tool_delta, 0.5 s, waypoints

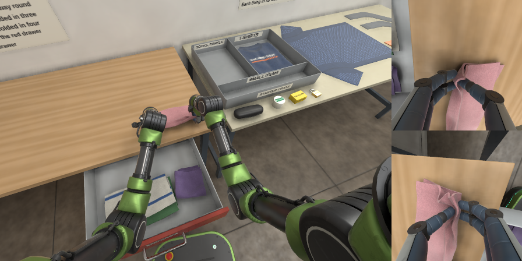R -2 722 586, -9 97 23, 53 24 -81, 4, tips 0 -11 143, 12 10 144, -12 10 144. L -193 722 515, -9 97 23, -37 -25 89, 0, tips 0 10 144, 12 -7 146, -12 -5 146. Base. Head -10 55. Camera 1552, 0 82 57, 100 0 0

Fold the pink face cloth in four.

R498509496500500500551t500475502i500525502m500525502 L500491496500500500556t500527502i500472501m500470500 B500500500 E500501
